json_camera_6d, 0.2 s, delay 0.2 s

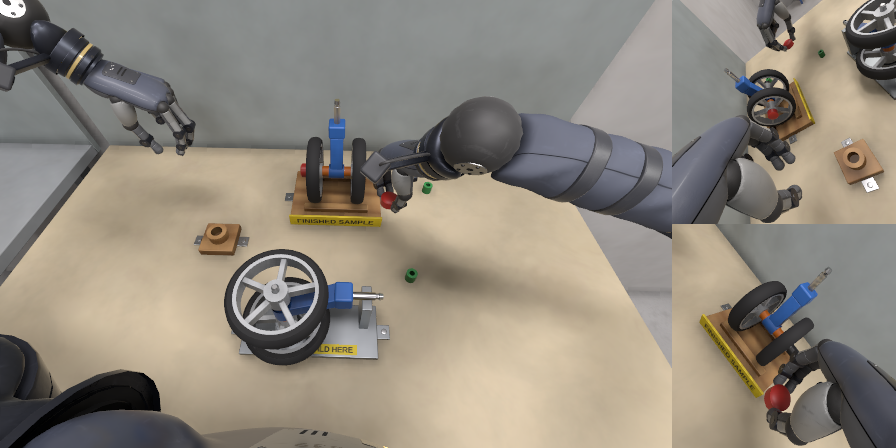R 93 -44 505, 1 60 80, -33 -76 57, 24, tips 15 29 124, 24 68 125, 7 67 125, -10 42 56, -22 42 51. L -288 -134 512, 2 60 80, -100 8 -4, 24, tips 15 -27 124, 24 -66 125, 6 -67 126, -10 -40 66, -21 -39 60. Base. Camera 528, 0 -60 -80
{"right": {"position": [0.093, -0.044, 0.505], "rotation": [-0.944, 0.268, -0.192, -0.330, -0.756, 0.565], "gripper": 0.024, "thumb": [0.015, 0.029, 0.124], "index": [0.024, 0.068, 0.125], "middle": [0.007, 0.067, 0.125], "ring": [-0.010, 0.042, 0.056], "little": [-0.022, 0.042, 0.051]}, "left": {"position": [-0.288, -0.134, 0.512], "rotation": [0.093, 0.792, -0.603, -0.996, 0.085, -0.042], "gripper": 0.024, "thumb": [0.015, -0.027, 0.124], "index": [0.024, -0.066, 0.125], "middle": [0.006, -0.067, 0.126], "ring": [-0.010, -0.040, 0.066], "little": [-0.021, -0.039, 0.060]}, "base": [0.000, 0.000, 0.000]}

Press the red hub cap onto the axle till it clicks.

{"right": {"position": [0.024, -0.006, 0.441], "rotation": [-0.796, 0.485, -0.362, -0.605, -0.632, 0.484], "gripper": 0.009, "thumb": [0.016, 0.037, 0.122], "index": [0.023, 0.064, 0.124], "middle": [0.006, 0.063, 0.124], "ring": [-0.011, 0.042, 0.056], "little": [-0.021, 0.042, 0.051]}, "left": {"position": [-0.322, -0.167, 0.535], "rotation": [0.302, 0.762, -0.573, -0.953, 0.238, -0.185], "gripper": 0.024, "thumb": [0.015, -0.027, 0.124], "index": [0.024, -0.065, 0.126], "middle": [0.006, -0.067, 0.126], "ring": [-0.010, -0.040, 0.066], "little": [-0.021, -0.039, 0.060]}, "base": [0.000, 0.000, 0.000]}
